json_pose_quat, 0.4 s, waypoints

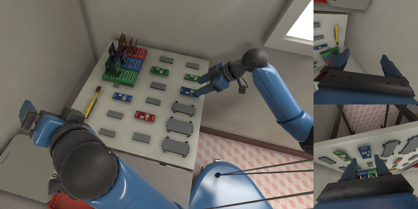R 445 -232 55, 55 18 -82, -31 95 0, 51. L 653 217 266, 85 -21 -48, 52 44 73, 94. Base. Camera 363 282 653, 25 -48 -84, -84 -54 6
{"right": {"position": [0.445, -0.232, 0.055], "rotation": [0.299, -0.148, 0.941, 0.049], "gripper": 0.051}, "left": {"position": [0.653, 0.217, 0.266], "rotation": [0.474, 0.496, 0.704, 0.183], "gripper": 0.094}, "base": [0.000, 0.000, 0.000]}

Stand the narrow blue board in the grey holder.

{"right": {"position": [0.463, -0.226, 0.020], "rotation": [0.295, -0.153, 0.942, 0.049]}}
